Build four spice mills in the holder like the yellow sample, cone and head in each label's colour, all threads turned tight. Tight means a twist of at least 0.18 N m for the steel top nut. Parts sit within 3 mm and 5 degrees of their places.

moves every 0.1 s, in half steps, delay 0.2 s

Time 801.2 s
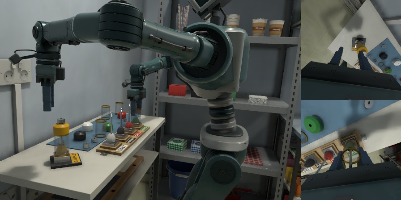C510 R485572546500600500544500590048e527505607 L427542428500600500476500597047e485486379

hold
hold
hold
R500478500e499482502
R500456500
R500442500
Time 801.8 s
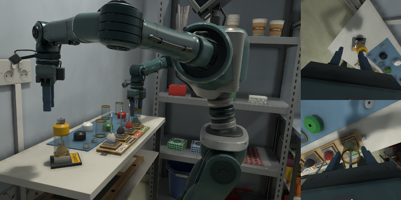C510 R485572546500600500544500590063e527505607 L427542428500600500476500597047e485486379

R498440506
R488456529
R478478554500502500500
R467492574500504500500
R462500587500506500503
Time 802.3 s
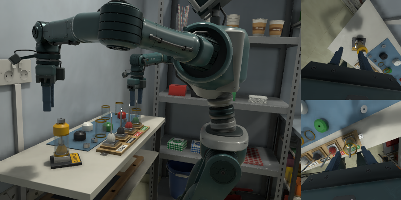C510 R484559548500600500544500590063e529498609 L427542427500600500476500597047e485485379

R461504591500508500500
R461506594500508500500
R461508591502506501500
R461510591502508501500
R461512591500508500500
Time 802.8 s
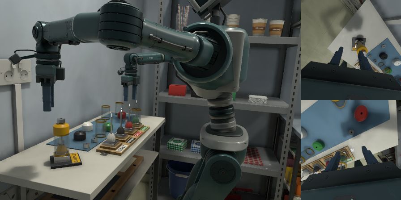C510 R474558572500600499549500587066e537498614 L427542428500600500476500597047e485485379

R460512593500508500500
R459514590502508501500
R461516589502506501500
R462518587502506501500
R464522584
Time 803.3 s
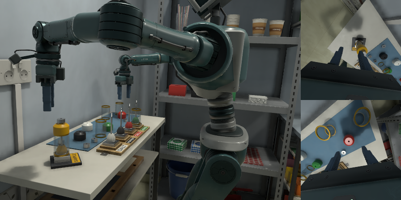C510 R463561597500600499556500583066e537499614 L427542428500600500476500597047e485485379

R472522562502502501500
R482518539502502501500
R491510518
hold
hold
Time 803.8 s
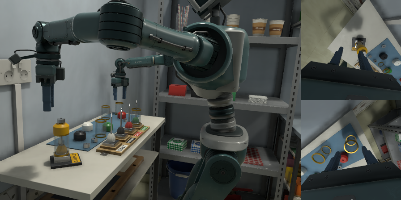C510 R455566617500600500559501581066e530502610 L427542428500600500476500597047e485485379

hold
R500510500
R498520499
R498530499
R498536499
